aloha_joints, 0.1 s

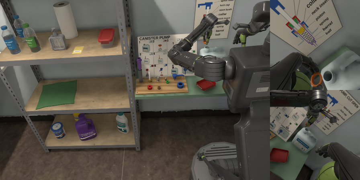R joints 126 15 -79 131 -84 98 -63, 281 2 1078, 0 0 -100, 100 0 0, 96, tips 15 -12 123, 21 106 124, 4 106 125, -13 107 122, -28 104 102. L joints 71 25 -54 96 44 -95 46, 569 92 972, 0 0 -100, -99 11 0, 30, tips 15 -24 124, 24 -69 125, 6 -71 125, -10 -43 56, -22 -42 51. Torso joints 361. Base. Camera -790 558 1742, 76 3 -65, -3 -100 -9
[1.237, 0.429, -0.937, 1.674, 0.760, -1.651, 0.809, 0.31, 0.015, -0.024, 0.124, 0.024, -0.069, 0.125, 0.006, -0.071, 0.125, -0.010, -0.043, 0.056, -0.022, -0.042, 0.051, 2.196, 0.259, -1.385, 2.286, -1.468, 1.717, -1.106, 1.00, 0.015, -0.012, 0.123, 0.021, 0.106, 0.124, 0.004, 0.106, 0.125, -0.013, 0.107, 0.122, -0.028, 0.104, 0.102, 0.361, 0.000, 0.000, 0.000]

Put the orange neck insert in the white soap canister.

[1.238, 0.374, -0.964, 1.615, 0.707, -1.636, 0.844, 0.15, 0.016, -0.036, 0.121, 0.024, -0.064, 0.124, 0.006, -0.064, 0.123, -0.010, -0.043, 0.056, -0.022, -0.042, 0.051, 2.196, 0.258, -1.384, 2.287, -1.468, 1.717, -1.105, 1.00, 0.015, -0.012, 0.123, 0.021, 0.106, 0.124, 0.004, 0.106, 0.125, -0.013, 0.107, 0.122, -0.028, 0.104, 0.102, 0.361, 0.000, 0.000, 0.000]
